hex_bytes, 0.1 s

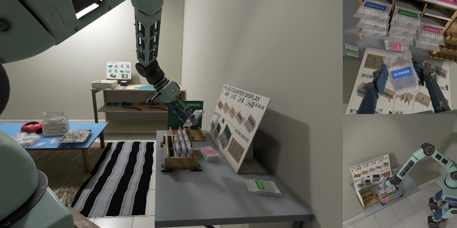R 81 231 704, 62 78 7, -43 26 87, 56. Base. Camera 400, 1 28 96, 100 -3 0

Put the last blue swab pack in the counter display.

8377FC7A286078F63E9AF800800800
